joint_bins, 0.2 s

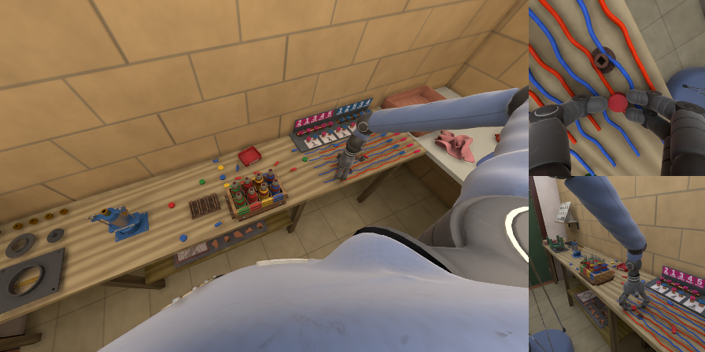R joints 79 67 -120 95 -50 -8 -35, 600 -594 823, 0 0 -100, -88 48 0, 27, tips 0 -26 159, 15 23 160, -15 24 160. Torso joints 924. Base. Head -15 57. Camera 124 -28 1726, 52 -14 -84, -26 -97 0

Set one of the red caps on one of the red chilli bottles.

128 128 128 128 128 128 128 33 128 130 128 128 126 128 128 126 128 128 128 128 128 128 128
